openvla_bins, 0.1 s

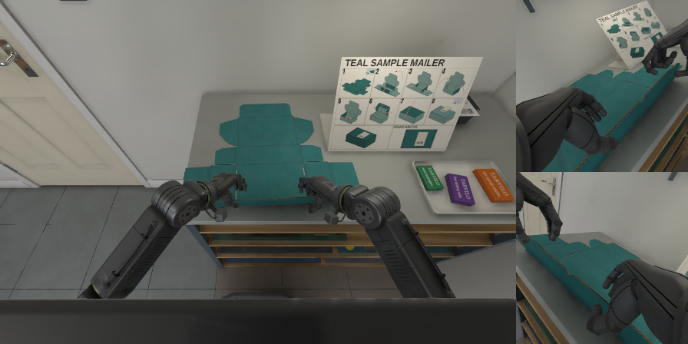R 123 74 617, -39 49 78, -31 -87 39, 17, tips 14 18 90, 14 60 91, 5 37 63, -8 34 56, -18 33 50. L -49 66 604, 39 50 78, -31 86 -40, 35, tips 13 -15 105, 17 -63 105, 3 -63 105, -10 -63 102, -23 -65 92. Base. Head 0 57. Camera 646, 0 -54 -84

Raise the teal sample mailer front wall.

129 128 130 131 127 127 57 128 128 128 128 128 128 128 128 128 128 128 128 128 128 128 129 129 129 131 127 126 110 128 128 128 128 128 128 128 128 128 128 129 128 128 129 128 128 128 128 128 128
